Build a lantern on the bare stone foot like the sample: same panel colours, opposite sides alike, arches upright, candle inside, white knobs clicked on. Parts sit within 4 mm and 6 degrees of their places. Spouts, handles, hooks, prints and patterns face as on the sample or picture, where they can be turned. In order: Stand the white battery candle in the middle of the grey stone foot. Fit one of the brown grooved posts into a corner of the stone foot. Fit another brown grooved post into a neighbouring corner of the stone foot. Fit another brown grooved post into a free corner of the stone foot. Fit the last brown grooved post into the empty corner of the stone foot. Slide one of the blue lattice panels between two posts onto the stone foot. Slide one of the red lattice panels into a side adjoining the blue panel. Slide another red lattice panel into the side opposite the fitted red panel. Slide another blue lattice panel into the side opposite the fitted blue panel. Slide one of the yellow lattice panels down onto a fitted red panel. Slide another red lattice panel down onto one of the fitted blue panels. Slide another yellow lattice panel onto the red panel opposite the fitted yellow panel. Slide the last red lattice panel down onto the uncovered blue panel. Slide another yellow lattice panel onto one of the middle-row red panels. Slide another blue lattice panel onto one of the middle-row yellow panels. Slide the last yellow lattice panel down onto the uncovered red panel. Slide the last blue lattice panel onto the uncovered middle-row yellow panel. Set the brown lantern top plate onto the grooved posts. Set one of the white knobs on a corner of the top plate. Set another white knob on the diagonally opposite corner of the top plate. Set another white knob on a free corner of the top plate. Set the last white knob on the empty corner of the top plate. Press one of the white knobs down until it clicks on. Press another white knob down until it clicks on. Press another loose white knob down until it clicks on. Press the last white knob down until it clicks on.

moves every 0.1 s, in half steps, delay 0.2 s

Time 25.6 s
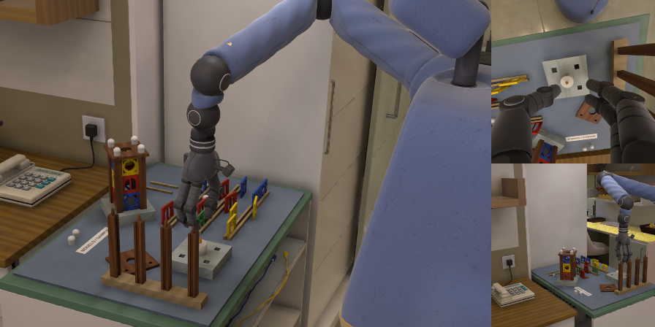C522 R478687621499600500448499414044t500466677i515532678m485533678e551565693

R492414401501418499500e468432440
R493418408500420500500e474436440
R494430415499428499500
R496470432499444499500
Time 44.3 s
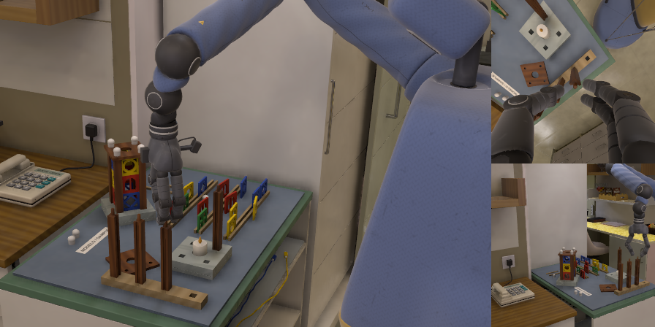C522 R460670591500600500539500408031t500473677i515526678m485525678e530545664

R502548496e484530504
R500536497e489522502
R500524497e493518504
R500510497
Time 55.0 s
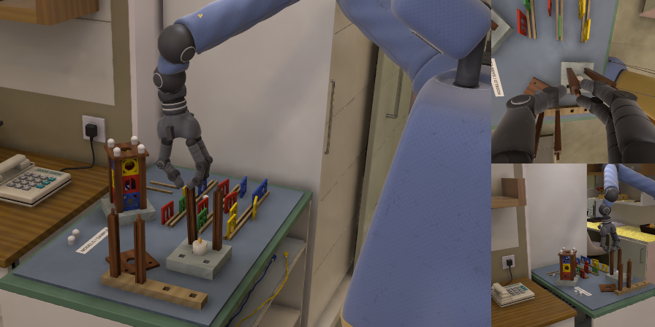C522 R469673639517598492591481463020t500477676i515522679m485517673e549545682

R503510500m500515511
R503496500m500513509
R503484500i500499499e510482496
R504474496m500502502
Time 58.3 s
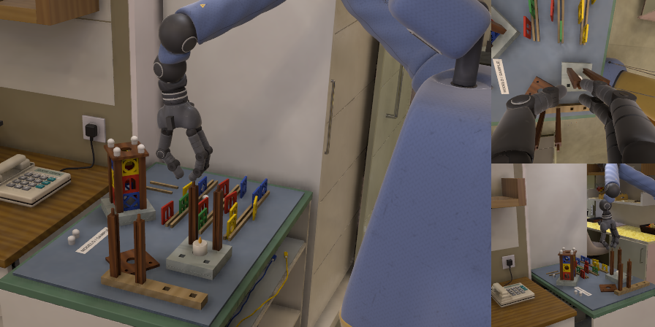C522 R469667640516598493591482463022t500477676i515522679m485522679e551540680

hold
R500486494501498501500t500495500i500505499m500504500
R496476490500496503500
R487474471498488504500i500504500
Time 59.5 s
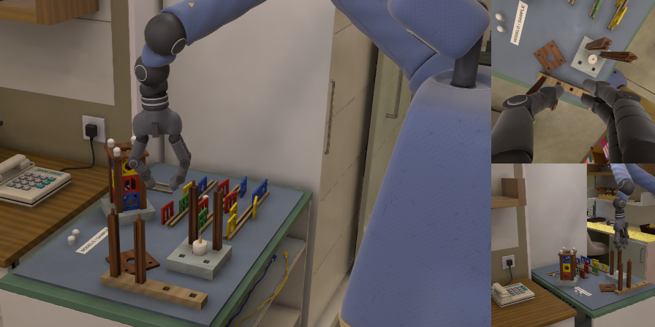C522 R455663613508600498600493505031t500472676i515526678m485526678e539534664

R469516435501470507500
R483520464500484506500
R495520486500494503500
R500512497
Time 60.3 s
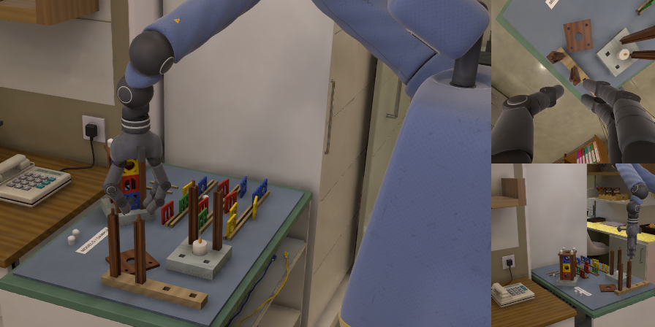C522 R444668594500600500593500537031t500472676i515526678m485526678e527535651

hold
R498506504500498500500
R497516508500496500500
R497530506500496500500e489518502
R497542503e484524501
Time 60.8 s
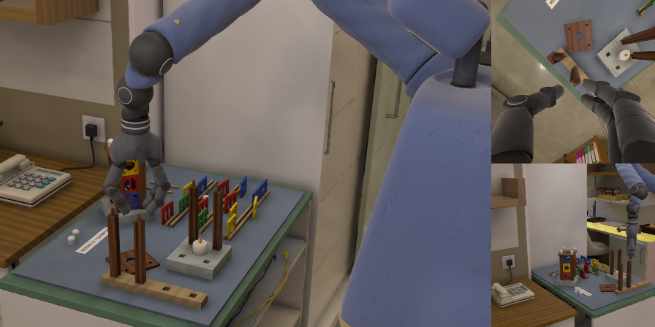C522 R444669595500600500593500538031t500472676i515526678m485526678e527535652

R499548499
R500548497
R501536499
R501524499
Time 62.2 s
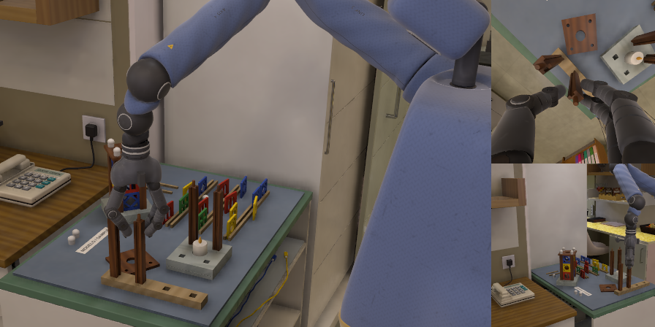C522 R444683596500600500593500537020t500478677i515520678m485520678e522544653

Rt500520492i500481494m500482494
Rt500521490i500482493m500482493
Rt500520491m500484494
R500498497t500517492i500486494m500486494
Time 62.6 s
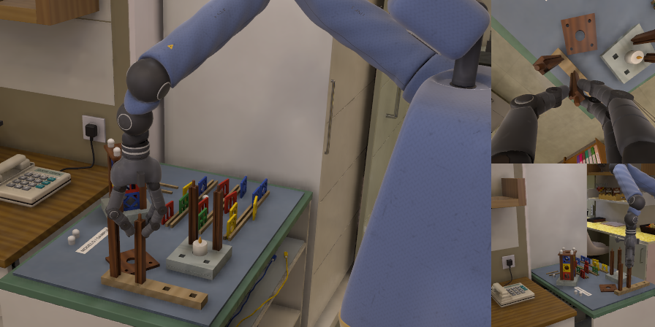C522 R444683596500600500593500537011t500483676i515516678m485516678e522544653

Rt500516493i500487495m500487495
Rt500515493m500488495
R500496497t500514494i500488496m500488496
R500486497m500489496
R500472497i500489496
R503450497500502500500
R508432500500508500500t500513495
R524432511500530500500e535468517
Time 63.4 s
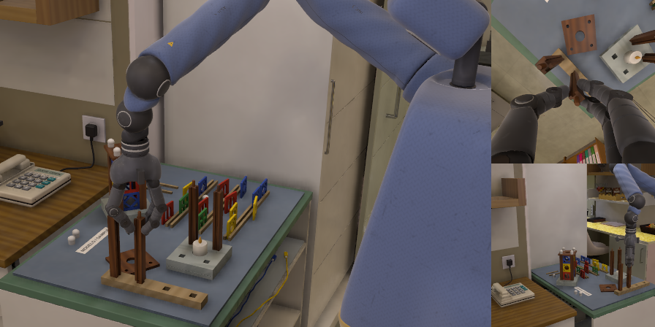C522 R444682596500600500593500537010t500483676i515516678m485515678e523543653

R542446521500556500500m500489496e543482537
R558474533500576500500m500490496e543506558
R568502538500588500500t500512495i500490496e542526568
R572514539500596497500e542534571
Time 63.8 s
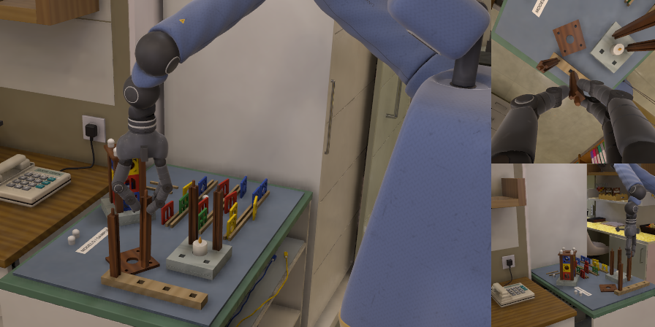C522 R447669598500600500598500522010t500483676i515516678m485515678e531536657

R571514538500596497500e543534566
R567512536500592497500e543530561
R563510532500582497500e541528555
R552508526501570499500e537522545
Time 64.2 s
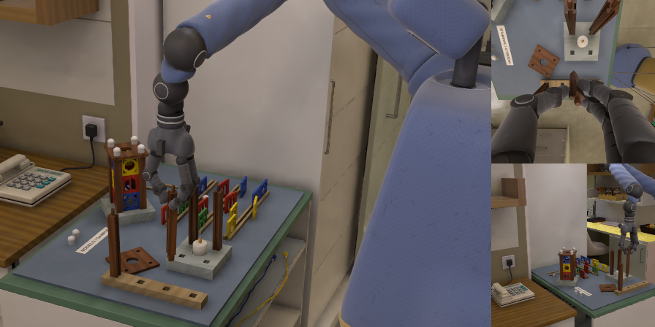C522 R463669608500600500586500449010t500483676i515516678m485515678e541541672

R542506521501556499500e530518535
R528504512501536499500e519514523
R517500506500522500500e512508513
R507500502e507506507
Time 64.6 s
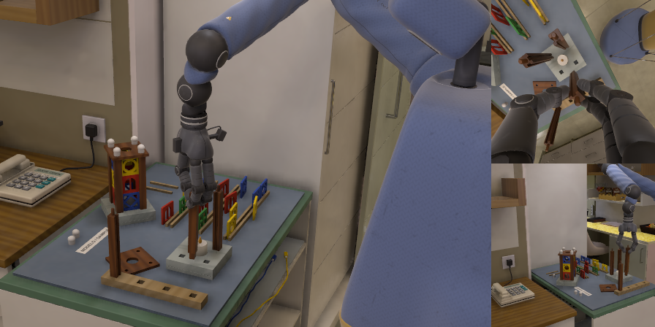C522 R474672614500600500552500415010t500483676i515516678m485515678e549546682

R503498500500504497500
hold
hold
hold
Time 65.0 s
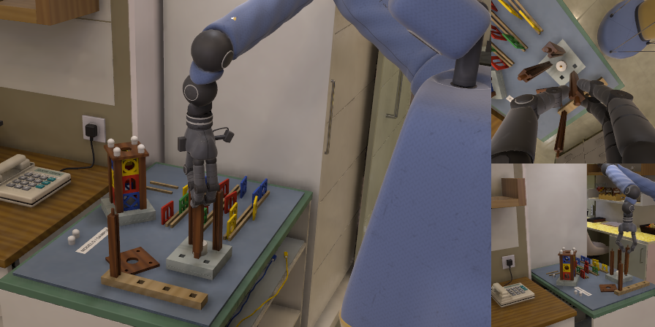C522 R477672615500600500540500408010t500483676i515516678m485515678e551546684

R507500499
R513502502499500501500
R521504508497502500500
R527506511
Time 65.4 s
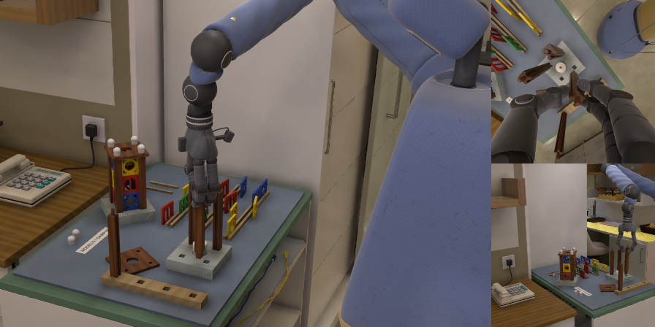C522 R478673616501600500539500408010t500483676i515516678m485515678e551546684

R522506509499502499500
R515504505499502499500
hold
R503498497
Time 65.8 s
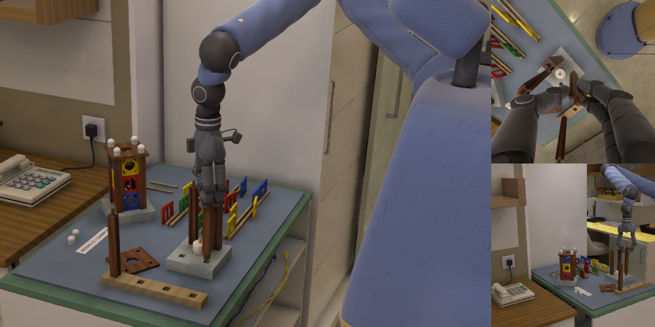C522 R483674618502600498538498407010t500483676i515516678m485515678e555548688

R502496496500500500500
hold
hold
hold
R496500496
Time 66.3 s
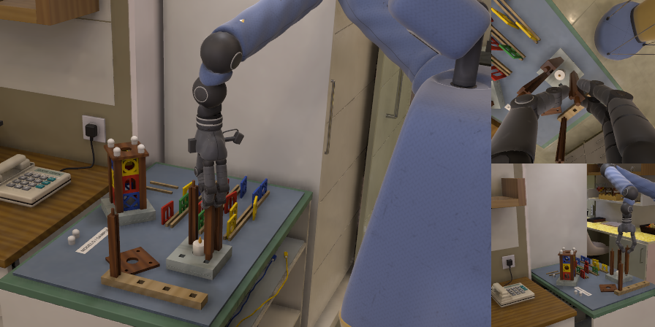C522 R483674618502600498537497407010t500483676i515516678m485515678e556549689

R490502493
R492504494
R497502497
R501502499
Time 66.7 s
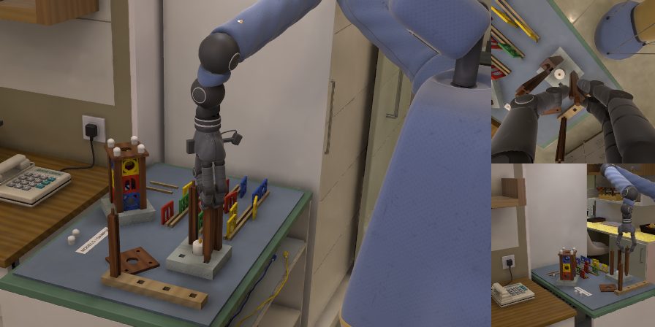C522 R482675618502600498537497407010t500483676i515516678m485515678e555549688

R500504497
R500504497
R500504497
hold
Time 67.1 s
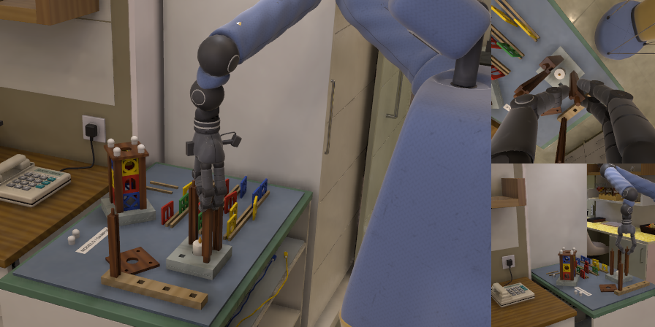C522 R482676618502600498537497407010t500483676i515516678m485515678e555550688

hold
R500506497
R500510497
hold
hold
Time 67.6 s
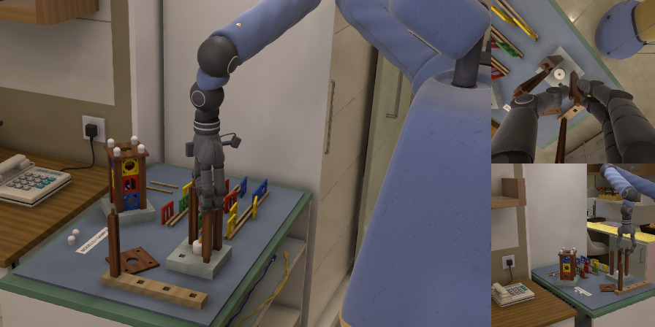C522 R482677618502600498537497407010t500483676i515516678m485515678e554551688

Rt500513495i500489496m500489496
hold
Rt500510496i500491497m500492497
R502502496t500503499i500497499m500497499
R502498496t500499500i500501500m500501500
Rt500498500i500502500m500502500
R500498497t500497500i500503500m500503500
R500486497i500503500m500503500
R500472497e511484500
R503454497t500500499e519472496
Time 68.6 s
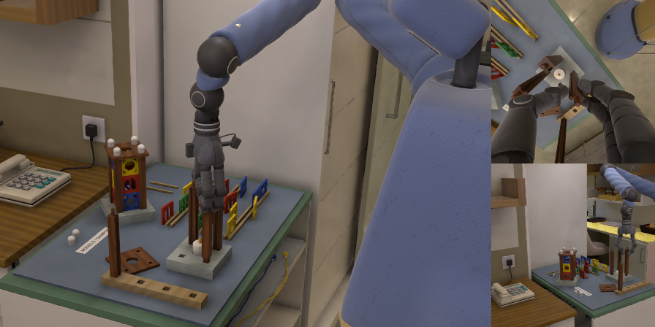C522 R482677618502600498537497407014t500480676i515517678m485517678e554551688

R503446497500498500500t500499500i500502500m500502500e520470495
R497458497499486499500
R494478497497470494500
R490494498495450491500t500499501
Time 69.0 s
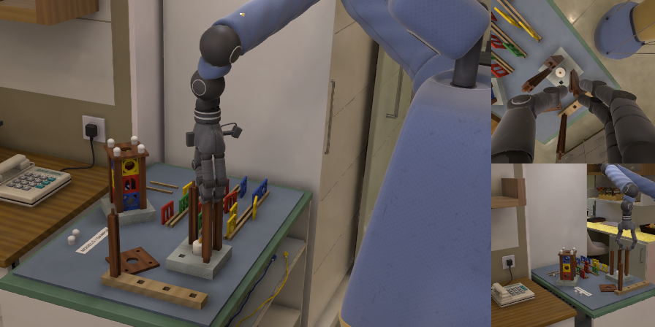C522 R482669618502600498538497407019t500479675i515520678m485520678e557545687

R487500498493432490500e477490478
R486502497490424490500e473488474
R487502495489428491500e472490477
R492504497492446494500
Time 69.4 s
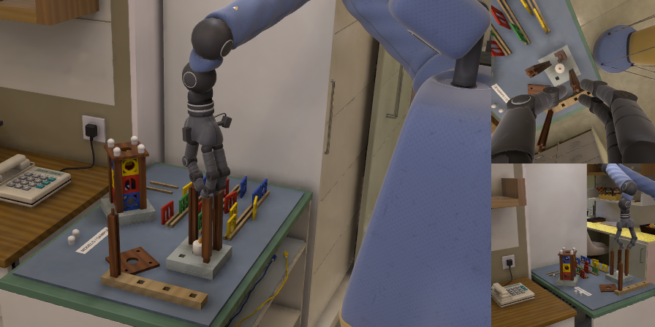C522 R481667618507600496562492422021t500478676i515521678m485521678e555543684

R494506497494464497500m500501500
R499518499497482497500
R499526499500494500500
R500532497
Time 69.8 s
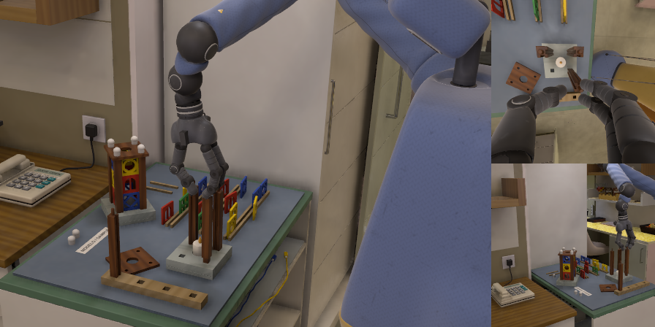C522 R478668618515599494589483458022t500477677i515521678m485521678e550541680

R502542496i500503503
R500544497i500505504
R500538497i500506505
Ri500507507
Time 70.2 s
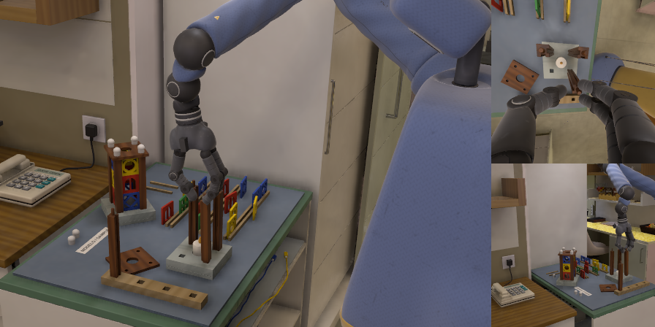C522 R478673618517598494591482463020t500477677i515517674m485522678e547544680

R501534499i500508508
Ri500509509
R501532499i500509510
R501522499i500510511
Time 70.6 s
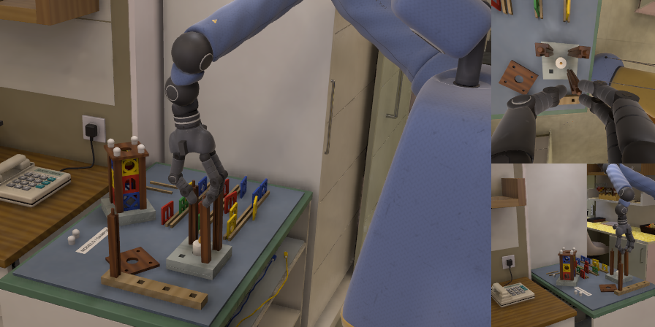C522 R478673618518598494591481463020t500477677i515518672m485522678e546545679

R501512499i500512511
R501498499i500512510e515498510
R503486497i500509507e518490508
R504476496i500504503e520488506
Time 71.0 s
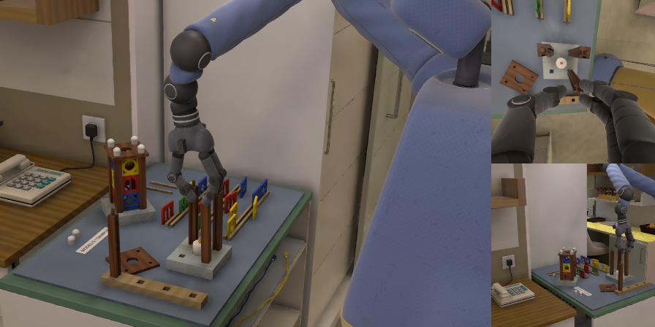C522 R478672618518598494591481463023t500477677i515522678m485522678e546544679

R504472496i500498499e517490506
R503478494i500492495e511492503
R500488494i500492494
hold
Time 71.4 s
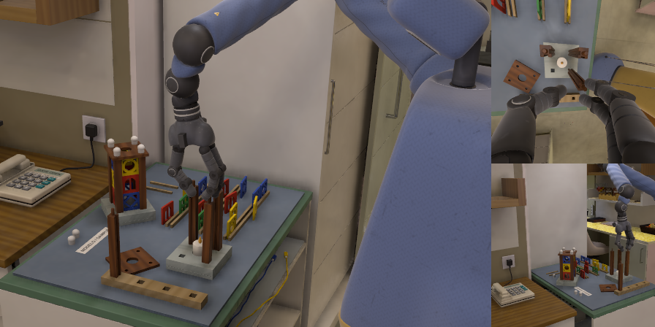C522 R478669618517598494591482463027t500477677i515531684m485522678e549541679

R499498499
hold
hold
hold
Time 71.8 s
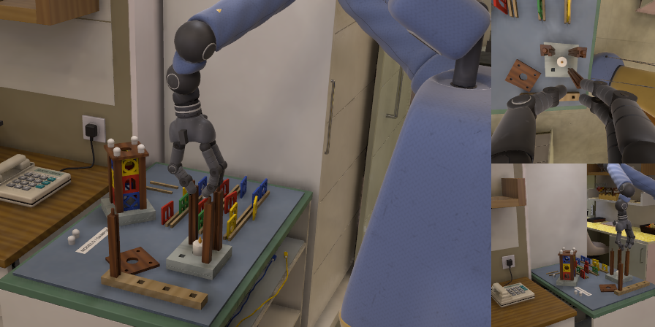C522 R478667618516599494591483463022t500477677i515522678m485522678e550540679

R506506495
R510514493
R509524495
R506530495
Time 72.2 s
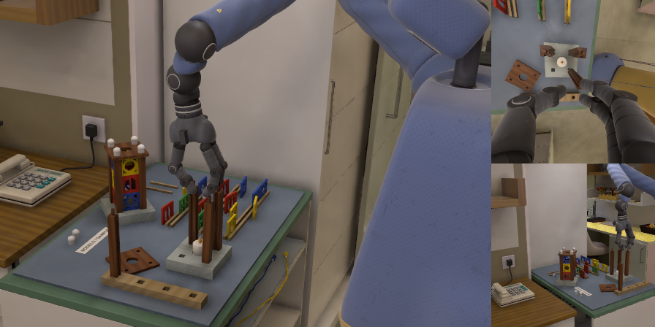C522 R478668618516599494591483463022t500477677i515522678m485522678e550541679

R500530497
R496526498
R493532498
R493534498i500503504m500500501
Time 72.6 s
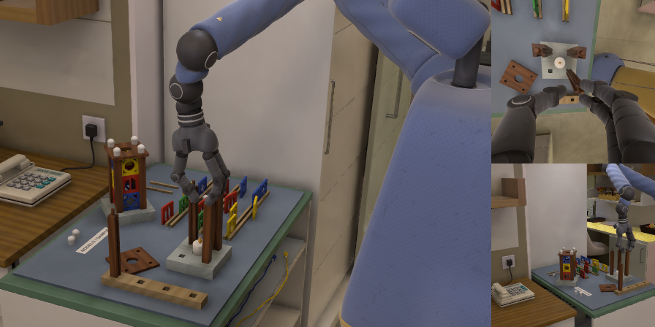C522 R479672618516598494591483463022t500477677i515521677m485522678e549544680

R496534498i500503506
R499532499i500504507
R499522499i500505508
R499510499i500505509
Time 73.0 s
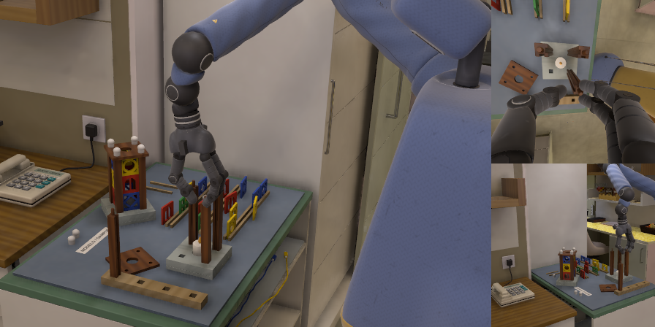C522 R478673618518598494591481463021t500477677i515520673m485521678e546545679

R500496497i500506508e514496509
R503482497i500505507e518488508
R503474497i500504504e518488508
R504470496i500499499e517488506
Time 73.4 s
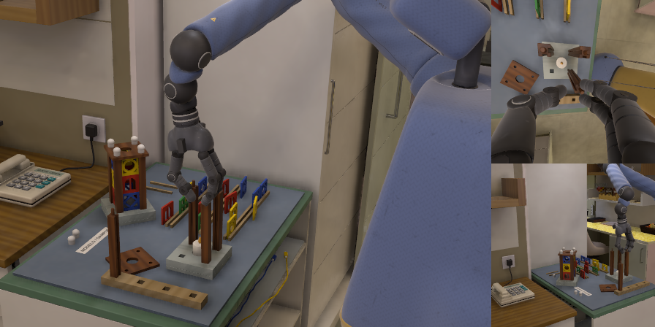C522 R477672618518598494591481463022t500477677i515521678m485522679e547543679

R503478494i500497496e510492502
R502490496i500497496e503498500
Ri500498497
hold
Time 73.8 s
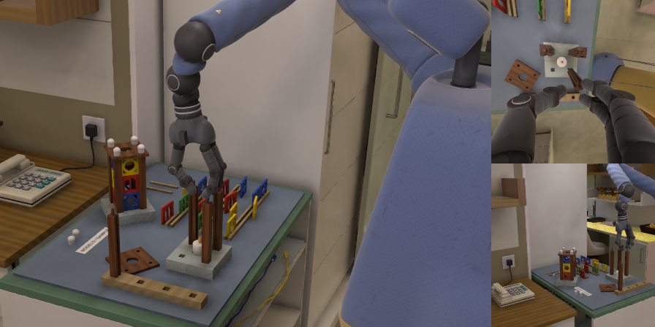C522 R478667618516599494591483463023t500477677i515523681m485522679e550541679

hold
hold
R499486496t500496500i500504500m500504499
R492476494500504500500
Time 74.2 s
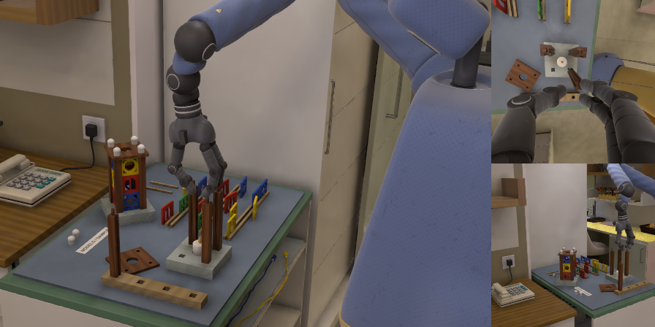C522 R478667618516599494591483463022t500477677i515521678m485522679e550540679

R472474488501514501500t500496500i500504500
R450480481506524503500m500502500
R423488474508534506500
R402496466510544507500e436514456
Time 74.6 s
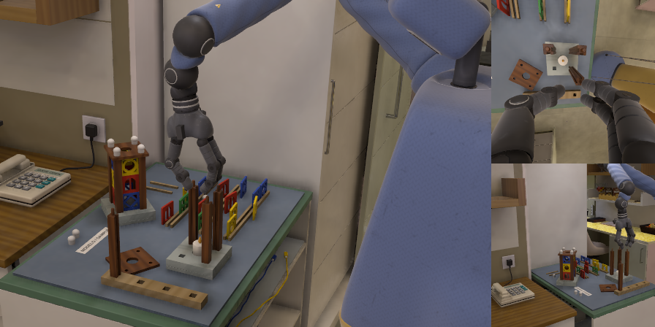C522 R475664617515599493590484459029t500474677i515525678m485525678e549539678

R391500463510550507500e428518450
R387500461510552510500e428524447
R391500463508550512500
R398500467507548510500
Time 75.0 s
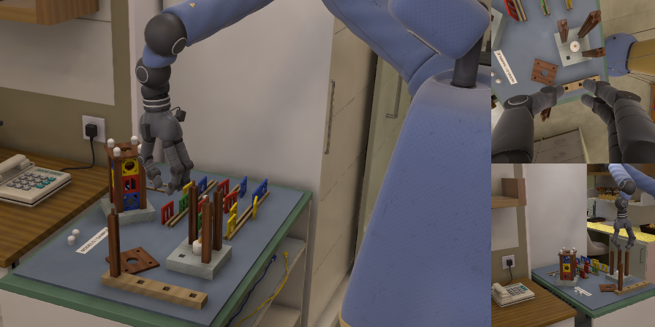C522 R458662612510599496576489436031t500473677i515526678m485526678e537541668

R416506472504540510500
R437514477504530510500
R464520488504518507500
R486520494
